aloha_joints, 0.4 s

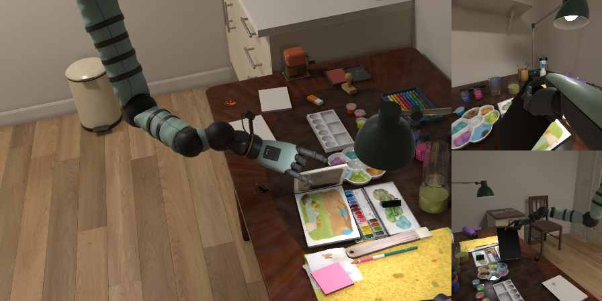R joints 63 11 89 -53 -35 55, 444 -347 165, 59 29 -75, 63 -74 21, 0, tips 33 78 95, 26 110 121, 5 40 64, -11 37 59, -40 102 103. Torso joints 336. Base. Camera 137 -1585 1130, 7 81 -58, 98 -18 -13
[1.092, 0.198, 1.555, -0.931, -0.605, 0.955, 0.00, 0.033, 0.078, 0.095, 0.026, 0.110, 0.121, 0.005, 0.040, 0.064, -0.011, 0.037, 0.059, -0.040, 0.102, 0.103, 0.336, 0.000, 0.000, 0.000]

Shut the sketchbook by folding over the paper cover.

[1.152, 0.283, 1.386, -1.016, -0.540, 1.040, 0.00, 0.033, 0.078, 0.096, 0.027, 0.110, 0.121, 0.005, 0.040, 0.064, -0.012, 0.038, 0.059, -0.039, 0.099, 0.104, 0.337, 0.000, 0.000, 0.000]
